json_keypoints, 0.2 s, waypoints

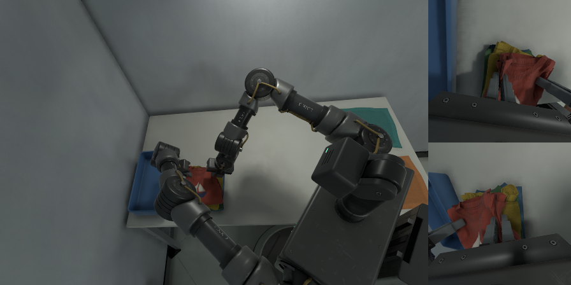R 533 -18 99, 36 14 -92, -76 -54 -37, 10. L 635 55 100, -20 -24 -95, -78 -55 31, 6. Base. Camera 138 282 1074, 42 -37 -83, -79 -59 -14
{"right": {"points": [490.1, -35.5, 209.5, 544.0, -10.4, 104.3, 521.4, -26.5, 93.1]}, "left": {"points": [659.2, 83.9, 213.4, 624.9, 47.2, 103.6, 645.4, 61.8, 95.5]}, "base": [0.0, 0.0, 0.000]}

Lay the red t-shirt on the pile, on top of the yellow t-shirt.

{"right": {"points": [491.4, -36.8, 201.4, 544.6, -12.5, 95.7, 523.7, -27.3, 85.4]}, "left": {"points": [660.0, 82.5, 205.3, 626.2, 46.3, 95.2, 646.2, 60.6, 87.4]}}
